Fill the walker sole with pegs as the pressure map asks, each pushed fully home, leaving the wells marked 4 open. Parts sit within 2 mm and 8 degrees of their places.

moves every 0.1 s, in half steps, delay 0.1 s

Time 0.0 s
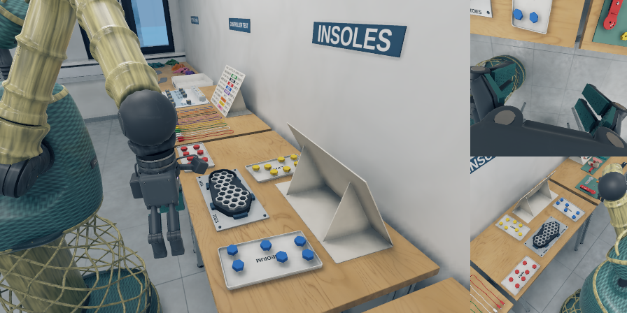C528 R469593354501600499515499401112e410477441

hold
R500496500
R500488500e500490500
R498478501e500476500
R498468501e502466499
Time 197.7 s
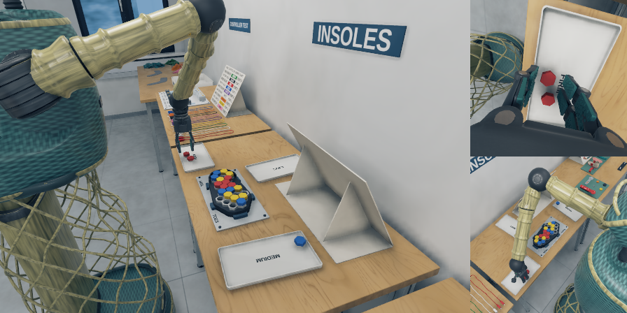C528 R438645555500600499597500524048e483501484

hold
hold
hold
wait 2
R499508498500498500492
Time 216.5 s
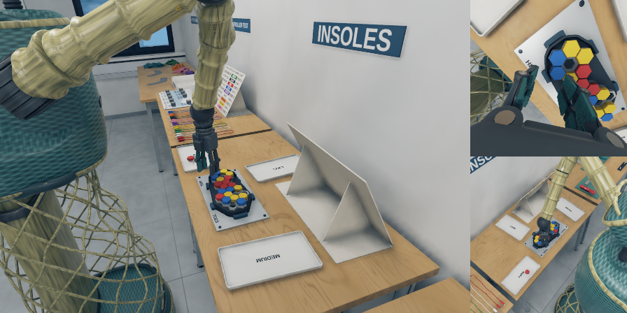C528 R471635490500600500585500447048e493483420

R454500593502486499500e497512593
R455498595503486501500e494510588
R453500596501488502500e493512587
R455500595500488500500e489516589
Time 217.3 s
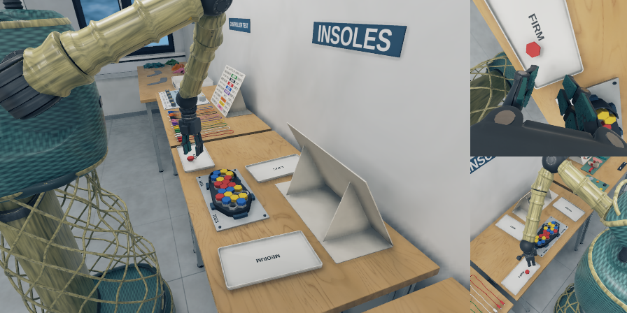C528 R451636531500600499593500464048e490489461

R477538549500490500500
R487538528503494501500
R497528509
R499516498502498499500
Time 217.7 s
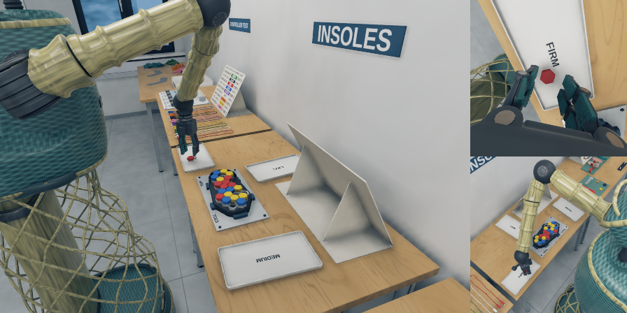C528 R445643543500600499596500471048e487497474

hold
hold
hold
R500500500
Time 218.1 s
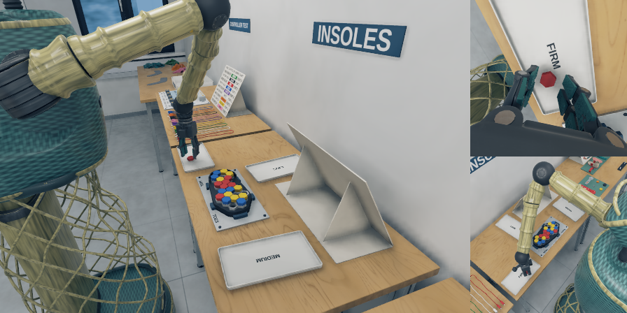C528 R445646543500600500596500472048e487498475

hold
hold
R498506501500500500492
R497514499
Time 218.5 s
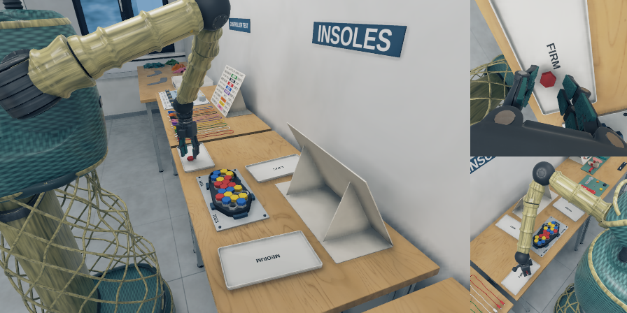C528 R445646543500600500596500472047e487498475

R499516498
R500512500
R500508500
R500504500
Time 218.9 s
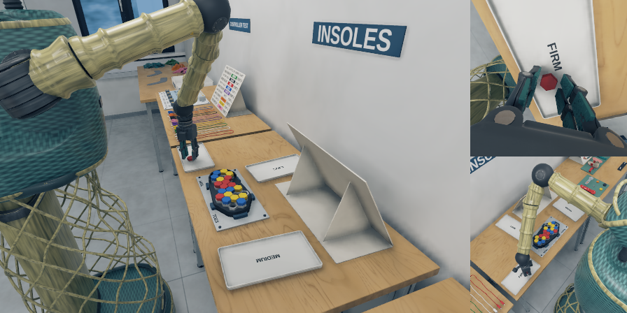C528 R444649543500600500596500472040e487500476

Re506508494
R500500500500500500478
hold
hold
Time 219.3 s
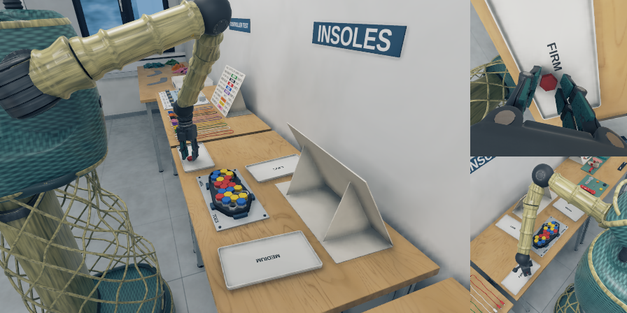C528 R445649543500600500596500472032e488502476

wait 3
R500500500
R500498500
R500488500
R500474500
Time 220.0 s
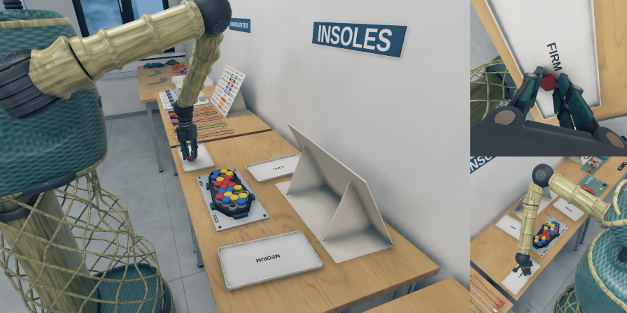C528 R445649543500600500596500472028e488502476

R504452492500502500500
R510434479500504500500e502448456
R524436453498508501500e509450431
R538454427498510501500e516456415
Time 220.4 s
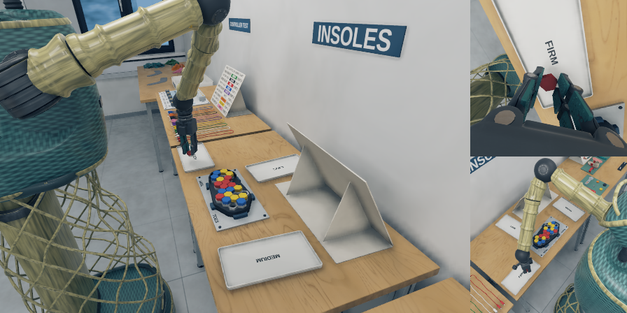C528 R446639541500600501595500470028e487493470

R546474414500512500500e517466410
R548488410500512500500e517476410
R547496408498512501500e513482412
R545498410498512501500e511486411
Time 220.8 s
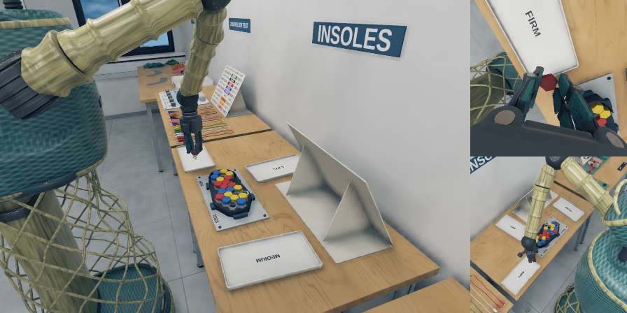C528 R455632523500600501593500462029e491485451

R547500408497512499500e509488410
R549500407499512498500e506490407
R547500408500510500500e501490408
R547500408498510501500e498490407
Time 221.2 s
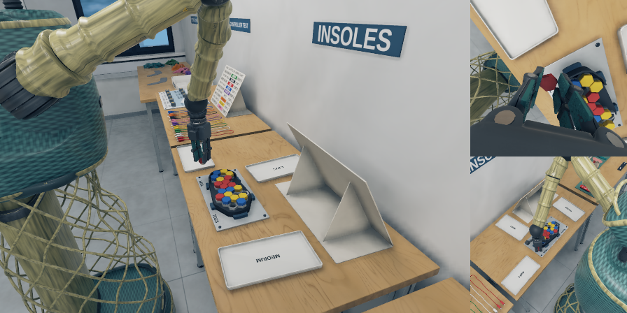C528 R466632503500600501589500454028e493483430

R547500408497512499500e496492407
R547500408499512498500e490494406
R547500408499512498500e486494406
R547500408498512501500e482496408
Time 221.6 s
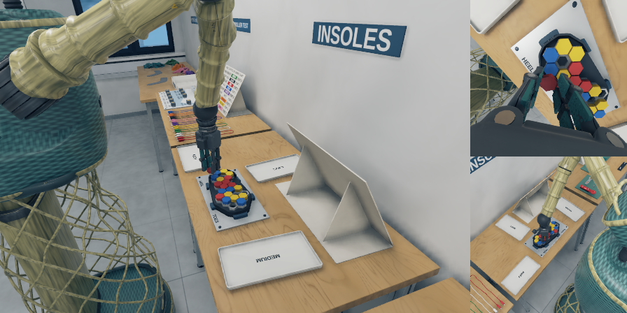C528 R477632483500600501585500447028e492481408

R547500408498512501500e479498408
R545500410497512499500e476500410
R545502412499512498500e474502414
R544504418499510498500e475506423
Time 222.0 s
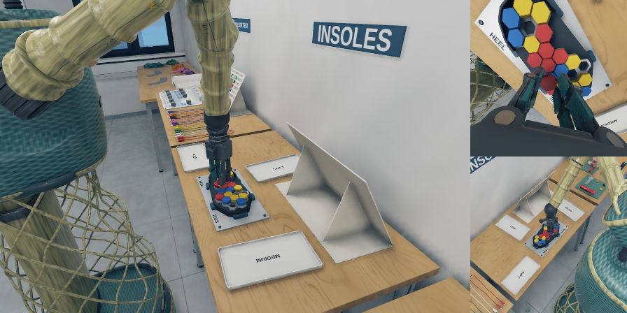C528 R487632462500600500579501439028e487481386

R538508431497508499500
R528512448498508501500
R516514470
R507512488499502498500
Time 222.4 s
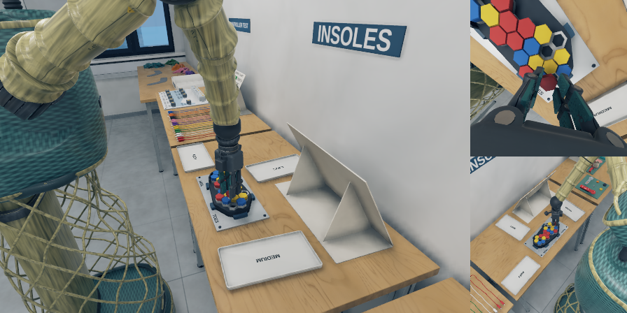C528 R496634447499600500575501434028e483483372

R502508499
hold
hold
hold
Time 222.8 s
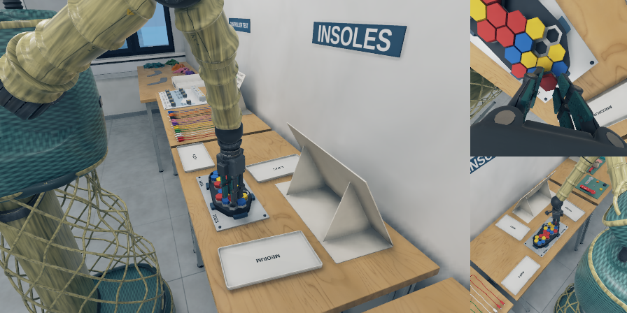C528 R497636445500600500574500433028e483484372

hold
R500508500
R498516501
R498518501e508516502
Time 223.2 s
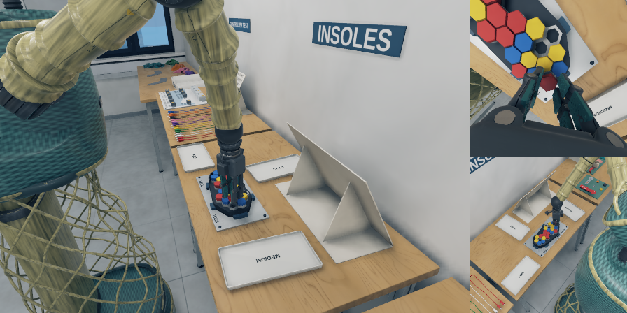C528 R497637445500600500574500433028e483484373

R500516500
R499512498
R497508499500498500500
R498504501
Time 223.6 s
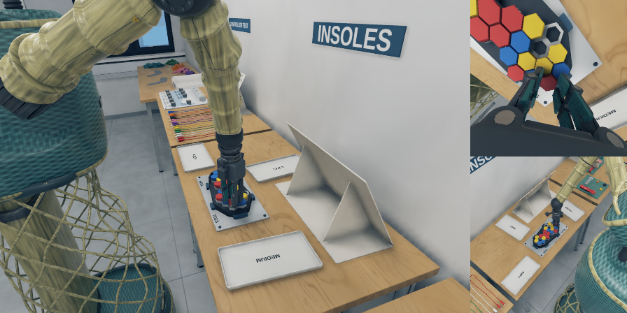C528 R497640445500600500574500433028e485487373

R501502502500500500510
R501500502500500500508
hold
R498500501
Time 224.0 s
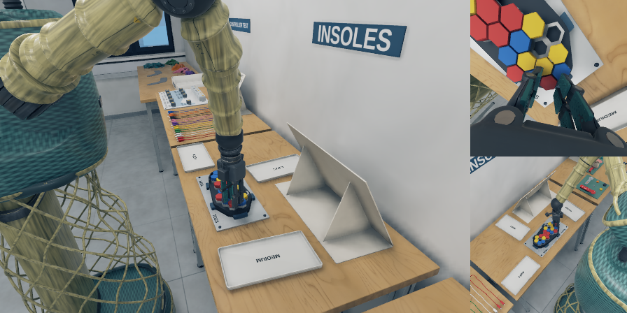C528 R497641445500600500575500433037e485487374

hold
R500494500
R500488500500500500476
R498490501
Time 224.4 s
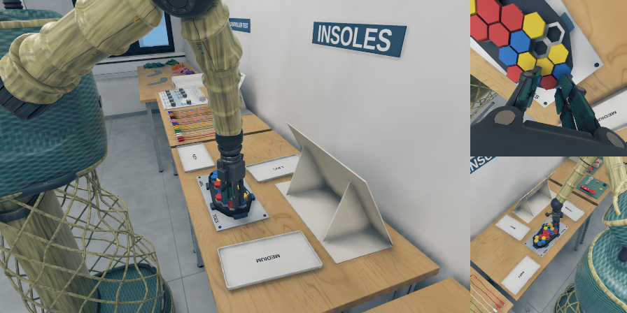C528 R497641445500600500575500434037e485487374

hold
hold
hold
R500506500
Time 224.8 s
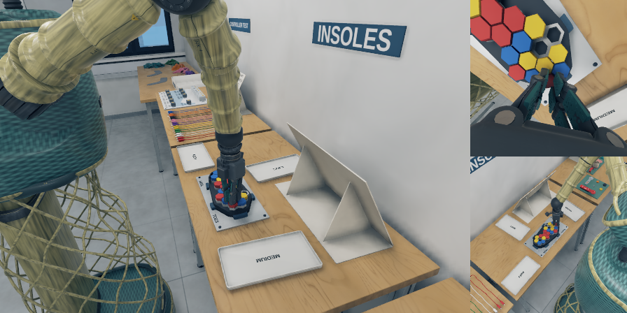C528 R497640445500600500575500434013e485486373

R500512500
R500512500
R500508500
R500506500
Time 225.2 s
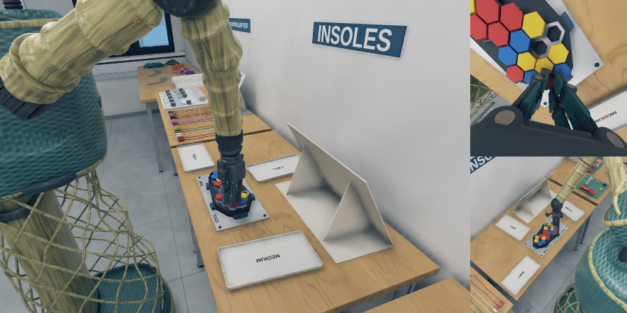C528 R497641445500600500575500434013e485487374

hold
hold
R500496500
R498482501e493492493
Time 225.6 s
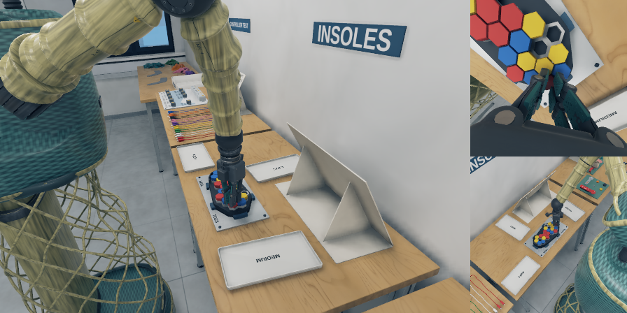C528 R497641445500600501575500434013e485487374

R499458503e482476483
R498434501500500500540e469460475
R494416502500500500540e459450467
R490408499498500501540e454450463
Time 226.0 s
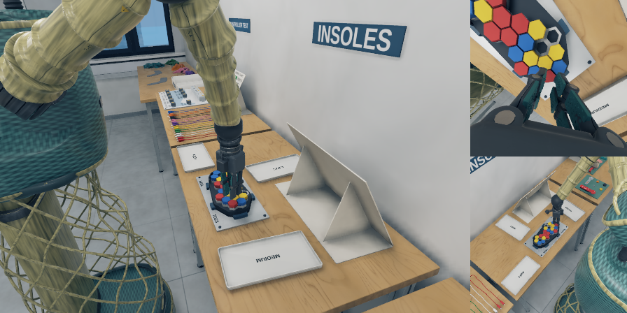C528 R496631445500600501575500433029e481482370

R487410499498500501540e451452463
R486418500500500500540e453458466
R486432500500500500540e459468472
R487448499498500501518e470478477
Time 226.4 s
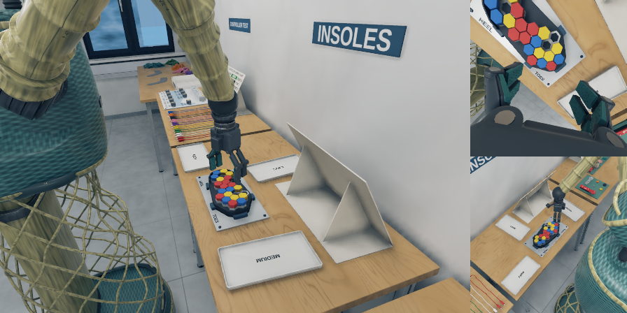C528 R494612445501600501575500434107e470472362

R490466499e481486486
R496480501e488490493
R498492501e496496498
Re499498498
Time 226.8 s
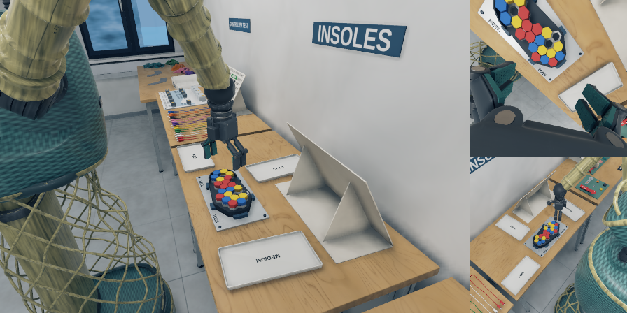C528 R492605444500600500575500434112e465468358

hold
hold
hold
hold
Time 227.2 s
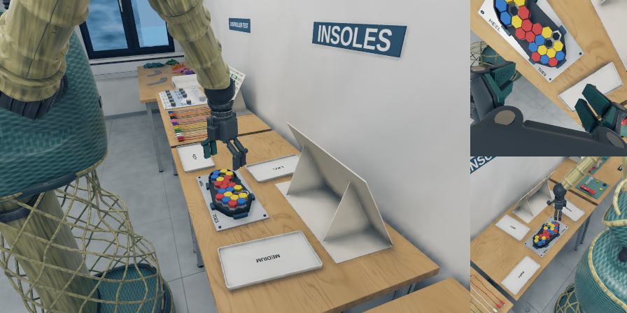C528 R492605444500600500575500434112e465468358

hold
hold
hold
hold
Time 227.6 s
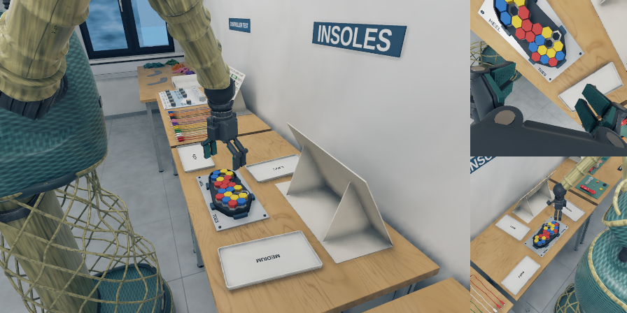C528 R492605444500600500575500434112e465468358

done
